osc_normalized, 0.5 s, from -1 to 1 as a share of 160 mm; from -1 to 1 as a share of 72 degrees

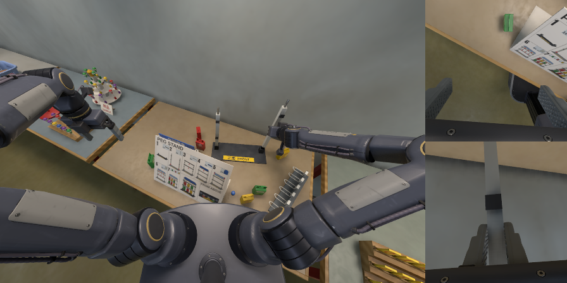R 540 -327 255, 76 -7 -65, 10 100 0, 19. L 370 411 402, 0 0 -100, 0 -100 0, 110. Base. Head 0 54. Camera 45 0 831, 58 0 -81, 0 -100 0

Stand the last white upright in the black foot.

[0.003, 0.006, -0.051, -0.007, -0.005, 0.000, 0.99, 0.000, 0.000, 0.000, 0.000, 0.000, 0.000, -1.00, 0.000, 0.000, 0.000, 0.000, 0.000]
